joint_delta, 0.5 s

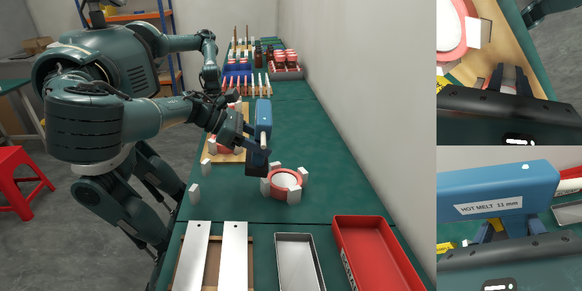R joints 104 56 -121 138 17 -74 -78, 477 -203 176, 87 -1 -50, -1 -100 0, 58. L joints 82 53 -103 134 -108 79 128, 305 175 43, 1 -1 -100, -71 71 -1, 24. Torso joints 371. Base. Camera 438 -745 513, -12 84 -52, 99 9 -8

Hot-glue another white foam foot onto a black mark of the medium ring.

R501500501501501499500498 L501506501499498500493522
